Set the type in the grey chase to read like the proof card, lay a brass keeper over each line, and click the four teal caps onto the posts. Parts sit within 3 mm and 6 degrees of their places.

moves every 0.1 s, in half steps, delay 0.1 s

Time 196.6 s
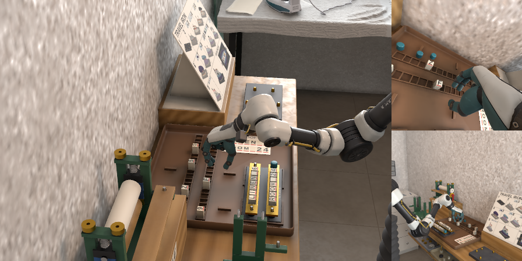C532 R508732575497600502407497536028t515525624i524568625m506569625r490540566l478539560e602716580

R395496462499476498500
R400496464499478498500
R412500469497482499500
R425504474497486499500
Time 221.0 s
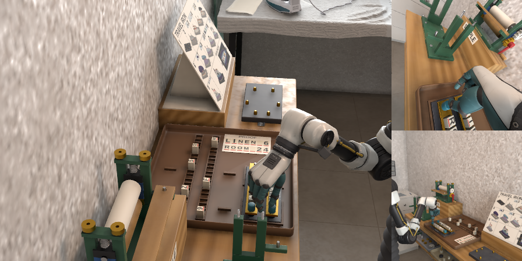C532 R542734533493600493426490433016t516525625i516568625m507543574r490540566l479539559e626729576

R481488507501496502500
R459488512503492505500t499498499
R439490516505488506500t502506499
R418494520508484507500t503507498
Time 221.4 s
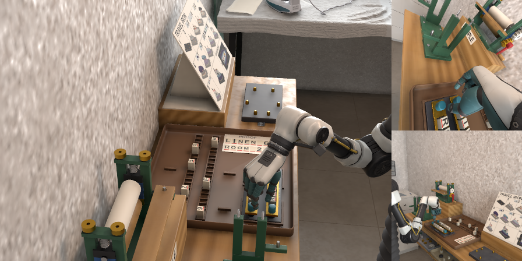C532 R537732535491599495429490430023t512518626i516568625m507543574r490540566l479539559e619726580

R404494523512480510500t502506499
R395496528514476513500
R396496529514472513500
R394496530514470513500
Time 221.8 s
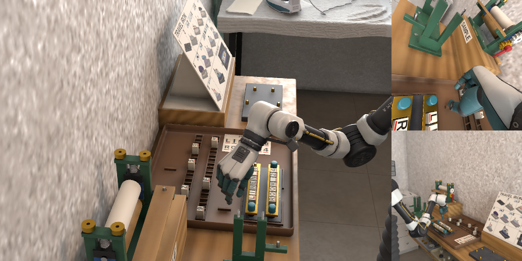C532 R517732541485599501441492420016t515525624i516568625m507543574r490540566l479539559e604717581

R396496529514470513500
R396496529515472515500
R401498527514474513500
R414500525512480510500
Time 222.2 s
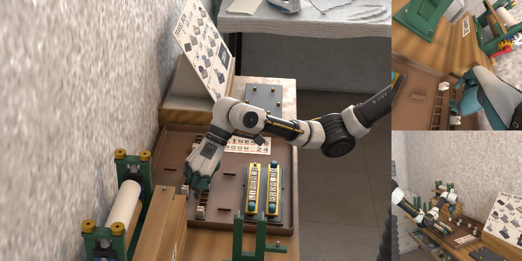C532 R498732546478597505456495410016t515525624i516568625m507543574r490540566l479539559e592709578

R429506519509484509500
R450514512506490508500
R466522509505492504500
R484526504504496503500
